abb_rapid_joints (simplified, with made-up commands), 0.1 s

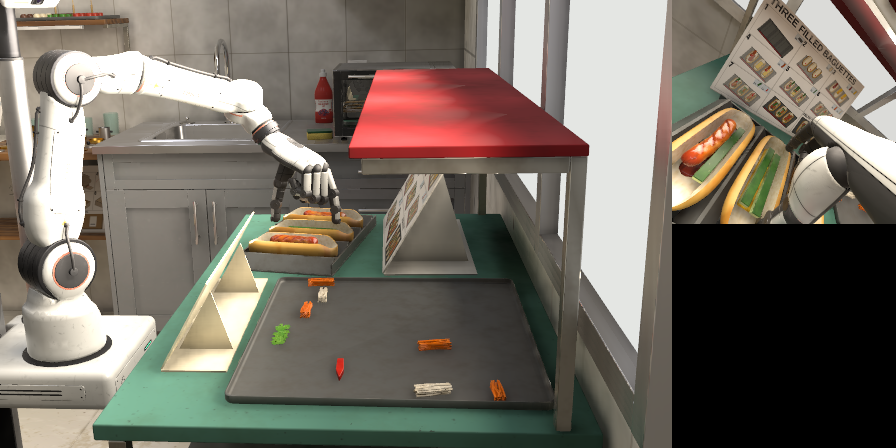R joints -48 4 103 -60 72 54, 509 322 78, 0 -8 -100, 98 -20 2, 85, tips 21 -6 177, 21 138 178, 9 61 105, -14 57 93, -31 55 85. Torso joints 341. Base. Camera 720 -1406 540, -8 96 -27, 100 8 -2
MoveAbsJ [-48.0,3.9,103.3,-59.9,72.2,54.2], v10, fine, tool0;
g_MoveTo 84.8;
Set_thumb [21.1,-6.3,176.9];
Set_index [20.9,138.1,178.2];
Set_middle [8.8,61.4,104.9];
Set_ring [-13.7,57.1,93.3];
Set_little [-30.5,55.5,84.8];
Set_torso [341.2];
Set_base [0.0,0.0,0.0];

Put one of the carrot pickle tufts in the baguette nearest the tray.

MoveAbsJ [-50.3,-4.2,112.8,-64.9,70.3,61.3], v400, fine, tool0;
g_MoveTo 79.8;
Set_thumb [21.1,-2.5,176.9];
Set_index [20.9,133.8,178.1];
Set_middle [8.8,61.4,105.0];
Set_ring [-13.7,57.1,94.0];
Set_little [-30.2,55.4,84.4];
Set_base [0.0,-0.1,0.0];
